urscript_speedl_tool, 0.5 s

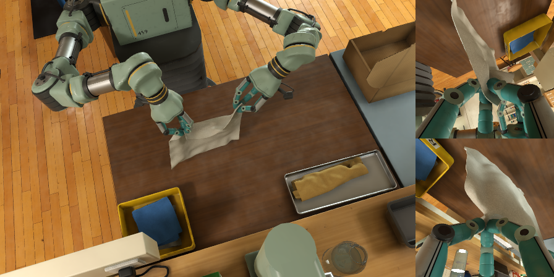R -137 884 435, 29 94 -18, 78 -12 61, 2, tips 0 -9 146, 6 7 146, -6 8 146. L 26 893 515, -66 71 -26, 38 0 -93, 0, tips 0 12 147, 6 -1 149, -4 -1 148. Base. Camera 1953, -7 91 42, 100 7 0

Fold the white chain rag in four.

speedl(in_tool([0.056, 0.003, 0.024, 0.00, 0.05, 0.01]), a=5) # right
rq_move(255) # right
set_thumb([0.000, 0.000, 0.000]) # right
set_index([0.000, 0.000, 0.000]) # right
set_middle([0.000, 0.000, 0.000]) # right
speedl(in_tool([0.025, -0.044, 0.032, 0.00, 0.00, 0.00]), a=5) # left
rq_move(195) # left
set_thumb([0.000, 0.000, 0.000]) # left
set_index([0.000, 0.000, 0.000]) # left
set_middle([0.000, 0.000, 0.000]) # left
set_base([0.000, 0.000, 0.000])
